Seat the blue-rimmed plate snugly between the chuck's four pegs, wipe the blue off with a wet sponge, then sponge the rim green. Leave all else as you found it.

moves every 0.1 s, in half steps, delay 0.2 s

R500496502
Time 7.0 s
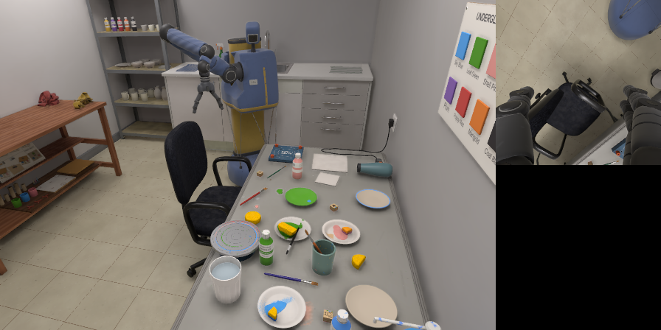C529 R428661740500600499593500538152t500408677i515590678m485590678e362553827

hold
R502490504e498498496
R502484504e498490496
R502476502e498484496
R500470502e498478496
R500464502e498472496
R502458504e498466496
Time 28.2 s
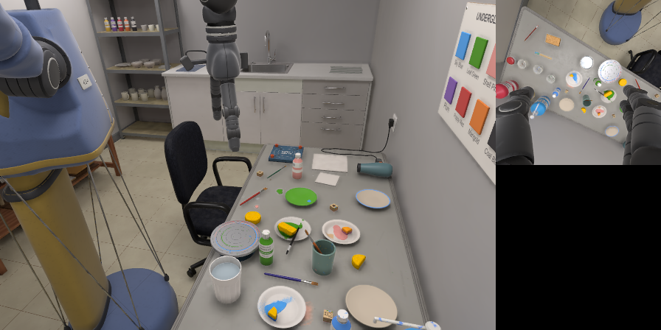C529 R490564417501600500478500598152t500408677i515590678m485590678e390456365

B520489576
B521489578
B521489581
B522488584
B522488583
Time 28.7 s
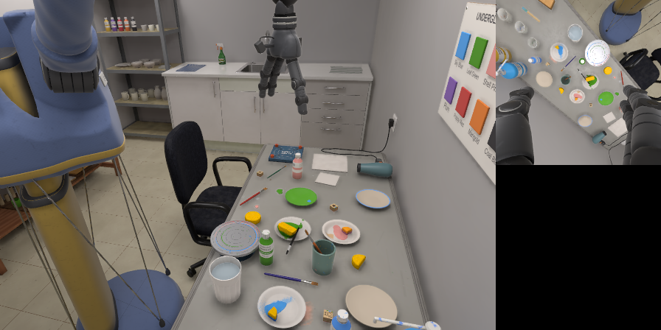C529 R525564466500600500452500588152t500408677i515590678m485590678e442456388

B522488583
B521489582
B521489580
B520489576
B519489573
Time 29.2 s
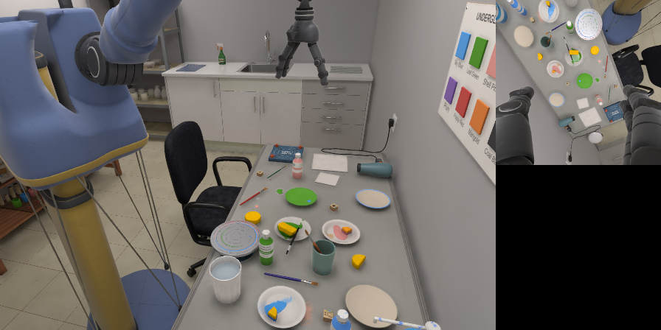C529 R545564530500600500427500569152t500408677i515590678m485590678e490456430

B518490569
B517491564
B515492558
B513492552
B511493544
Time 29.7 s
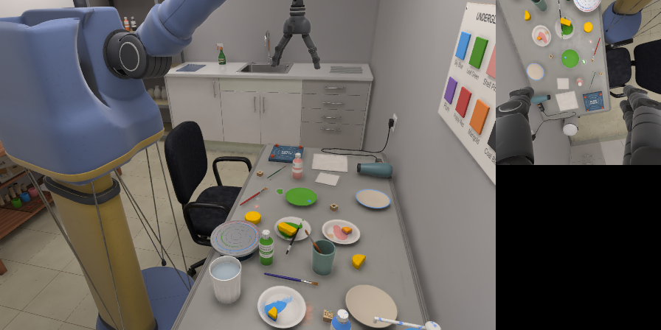C529 R546564586500600500412500547152t500408677i515590678m485590678e520456476

B509495537
B508496530
B506496522
B503498513
hold
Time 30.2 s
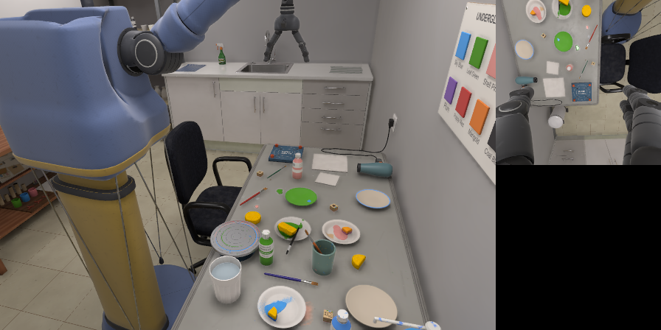C529 R540564616500600500406500534152t500408677i515590678m485590678e531456506

hold
hold
hold
hold
hold
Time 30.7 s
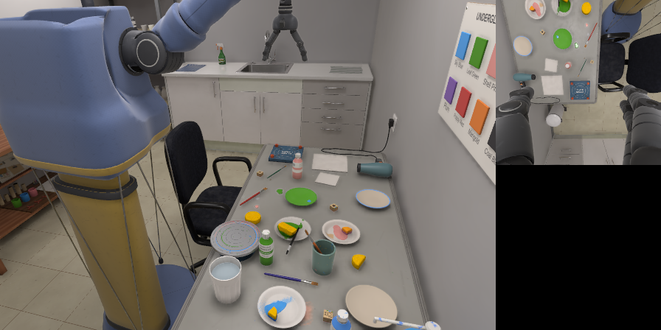C529 R539564619500600501405500533152t500408677i515590678m485590678e532456511

hold
R497496494
R499496492500502500500
R503498492
R505500493502504500500
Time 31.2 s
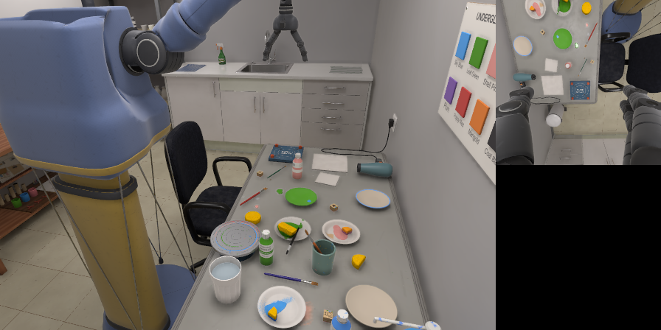C529 R540564619500600501406500533152t500408677i515590678m485590678e532456511

R507500491502504500500
R511500487502504500500
R513500487502506502500e507512483
R513502485502506502500e507512483
R514504483502506500500e508516481
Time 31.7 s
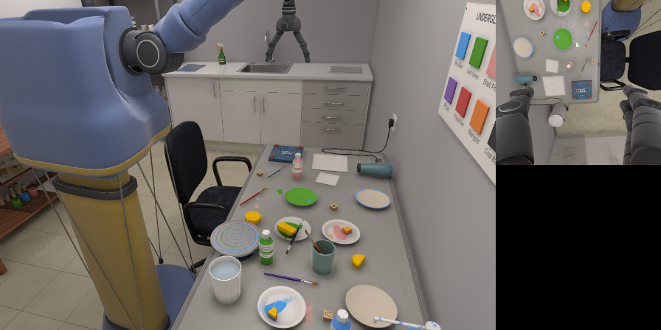C529 R543565617499600502407499536152t500408677i515590678m485590678e533458507

R516504482504508500500e510522477
R518506482504508502500e510522477
R520508480502508502500e510522477
R520510478502510502500e510524477
R520512478504510502500e511528471
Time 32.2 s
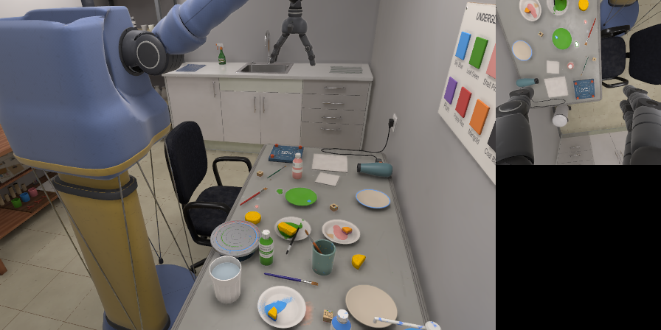C529 R548567613498600505410496542152t500408677i515590678m485590678e535462501

R522514476504510504500e511530471
R522516476504512504500
R522518476504512504500
R520520476502510504500
R520524474502510504500
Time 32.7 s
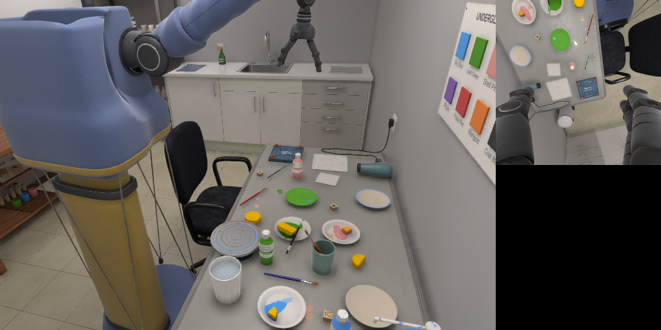C529 R555572607495599509415491551152t500408677i515590678m485590678e537469493

R520526476504512504500
R520528476504512504500
R520530476502512504500
R516534478503512506500
R514538481503512506500
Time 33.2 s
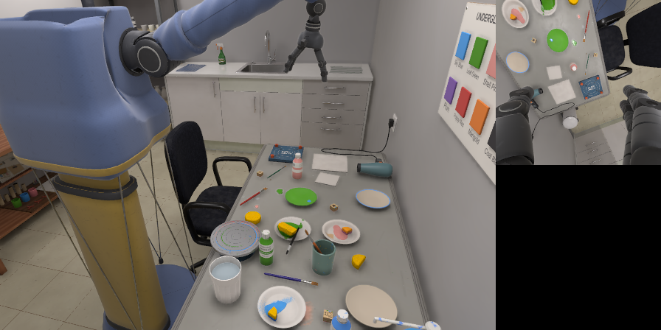C529 R562580601491599513421485560152t500408677i515590678m485590678e541480484

R513540483503512506500
R511542485503510506500e514550479
R509544487505510506500e516560480
R507548489503510506500e517562484
R503550492503510508500e517562492
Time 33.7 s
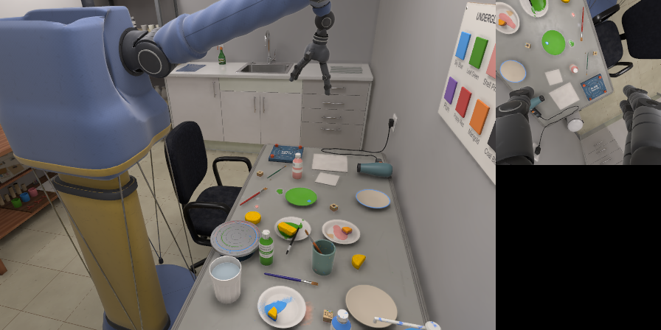C529 R566591596487598517429478567152t500408677i515590678m485590678e544491478

R500552496503510508500e515558493
R498552500503510506500e516560497
R496552502501508506500e516560499
R493554507501508508500e516562505
R491556511501506508500e517562509
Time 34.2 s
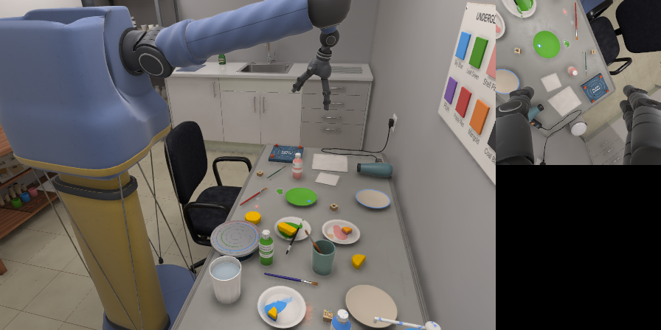C529 R567606596481596521437472573152t500408677i515590678m485590678e548507475

R487556515501506506500e517564513
R486556517501506506500e515560515
R484554520501506506500e514556521
R480556522499504506500e516558521
R478554528499504506500e516556527
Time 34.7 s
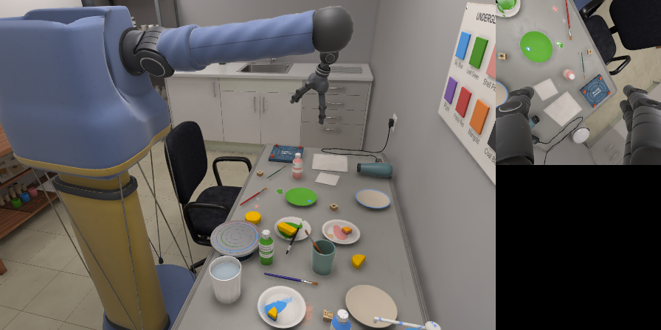C529 R565622600475594523444467576152t500408677i515590678m485590678e552523477

R477554530499504506500e515554533
R475552532498502504500e515552535
R473550535498502504500
R471548537496502504500
R471546537
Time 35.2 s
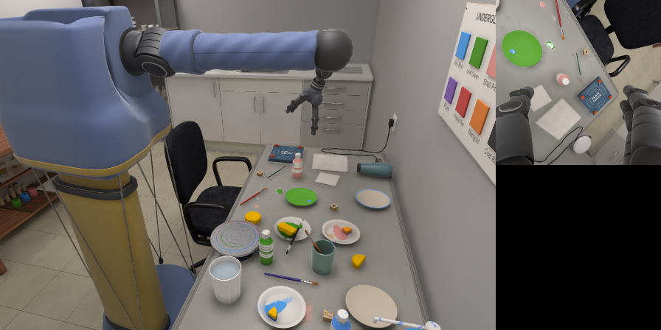C529 R559638608471593522448465578152t500408677i515590678m485590678e556537484

R471544539498500502500
R469540539496500502500e512534549
R470538543496500500500e511524553
R468536549496500498500e512522561
R463542556494498499500e510530571
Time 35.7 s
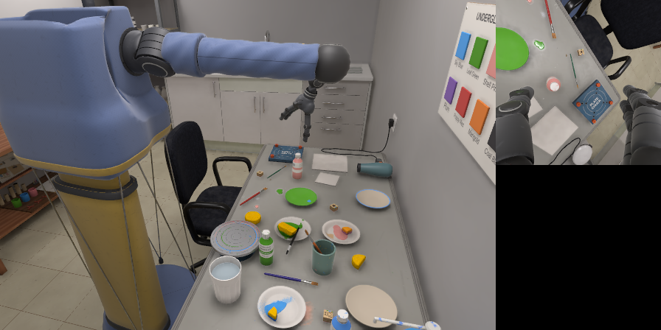C529 R553650618468593519450466580152t500408677i515590678m485590678e558549495

R465538555494498499500e511524573
R470530547496498496500e508516562
R474520541496498496500e505514556
R475518536496496496500e503514554
R477518538495496494500e503508560
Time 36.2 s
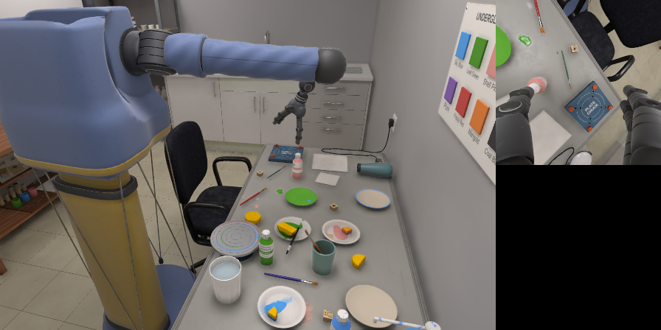C529 R545659631469594514448471580152t500408677i515590678m485590678e561554511

R479514538495498494500e503502558
R481510538497498494500e503500556
R483508536497496492500e501498552
R485504533497496492500e499498552
R487504533495498492500e499492556
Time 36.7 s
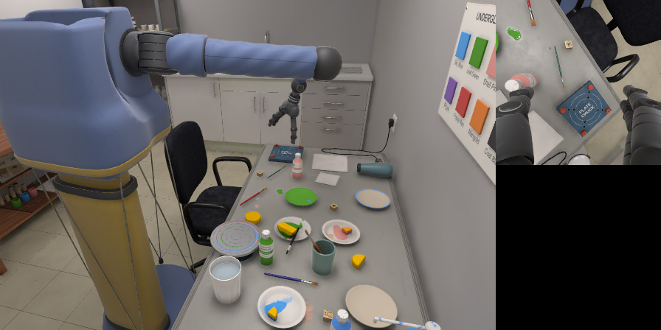C529 R540664641473596509445476580152t500408677i515590678m485590678e561555526

R489504531495498492500e499492554
R493498531497498490500e499488550
R495496529497498490500e496484547
R494496527497498492500e496488545
R496494524497496492500e496490543
